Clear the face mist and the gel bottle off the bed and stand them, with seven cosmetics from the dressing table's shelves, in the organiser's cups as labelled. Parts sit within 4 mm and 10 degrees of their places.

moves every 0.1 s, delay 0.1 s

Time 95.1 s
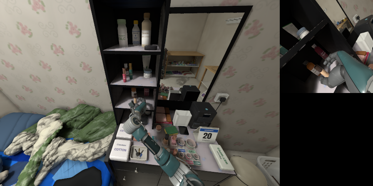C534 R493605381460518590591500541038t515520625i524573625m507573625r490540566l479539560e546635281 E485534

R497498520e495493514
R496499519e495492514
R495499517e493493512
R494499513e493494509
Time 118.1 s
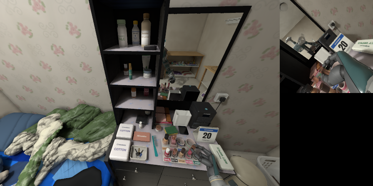C534 R580648318439508579579500561016t515528624i524559625m506560625r490543555l478542550e564624191 E485534

hold
R498501499498500501500
R498503499496500503500
R499504499
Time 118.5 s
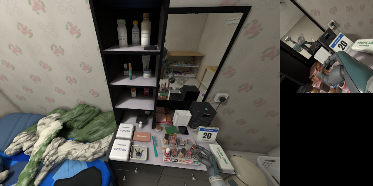C534 R580649318439509579579502561016t515528624i524559625m506560625r490543555l478542550e565623191 E485534

R499505500
R498505500
R499505500
R499506500
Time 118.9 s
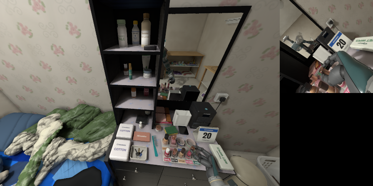C534 R580651318439509579579504561016t515528624i524559625m506560625r490543555l478542550e566623191 E485534

R499506500
R499506501
R499505501
R499505500
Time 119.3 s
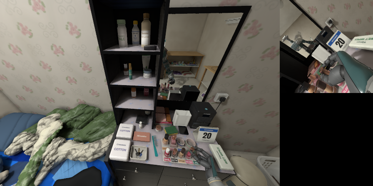C534 R580654318439509579579504561016t515528624i524559625m506560625r490543555l478542550e565624192 E485534

R499506500
R499506500
R499505500
R499505500
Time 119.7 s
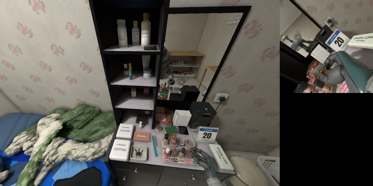C534 R580656318439509579579504561016t515528624i524559625m506560625r490543555l478542550e563625193 E485534

R499505501
R499504501
hold
R499499500
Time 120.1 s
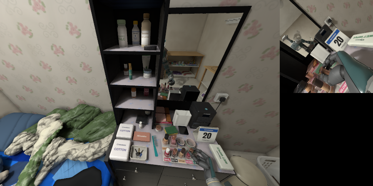C534 R580657318439509579579504561016t516529624i524559625m506560625r490543555l478542550e563626194 E485534

hold
R499500500
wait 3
Rt500507498i499497499m500497499
Rt499500500i500499500m500499500
Rt500499500i500501500m500501500
Rt500499500i500502500m500502500
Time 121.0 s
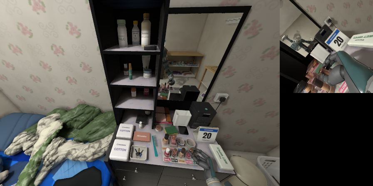C534 R580657318439509579579504561017t515528624i524560625m506561626r490543555l478542550e563626193 E485534

Rt500498500i500503500m500503500
Rt500497500i500503500m500503500
Rt500493500i500510500m500509500r500498504l500499503
Rt500492500i500511500m500511500
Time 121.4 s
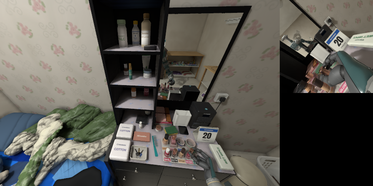C534 R580657318439509579579504561023t515526625i524563626m506564626r490543555l478542550e563626193 E485534

Rt500496500r500498507l501498506
Rm500504500r500500504l501499503
Rr500500503
Rr500500502l500500502
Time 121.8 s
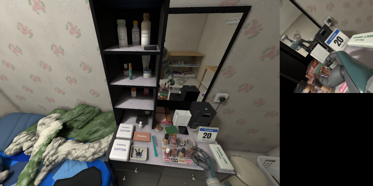C534 R580657318439509579579504561039t515519625i524573626m506574626r490541562l478540556e563626193 E485534

Rr500500502
Rr500500502
Rr500500502l500500502
hold
Rr500499501
R502498496m500499500r500499501
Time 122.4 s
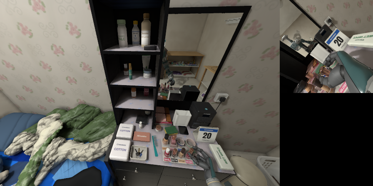C534 R580657318439509579579504561039t515520625i524573626m506574626r490541565l478540559e563626193 E485534

R508494490l501499501
R513489483
R517485478
R517482476
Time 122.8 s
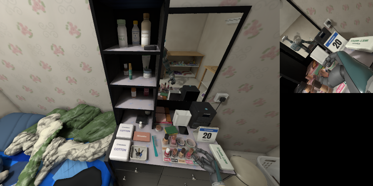C534 R584654312439509579579504561039t515520625i524573626m506573626r490540566l479539560e564623190 E485534

R516480477
R510477484
R500475495
R486474509500501500500
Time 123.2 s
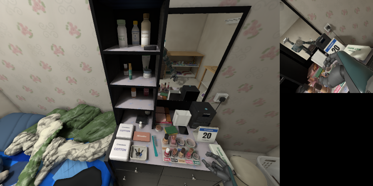C534 R590645304439509579579504561039t515520625i524573626m506573626r490540566l479539560e567614182 E485534

R472472522501502500500
R461471531501503499500
R454471534
R451471534500502500500
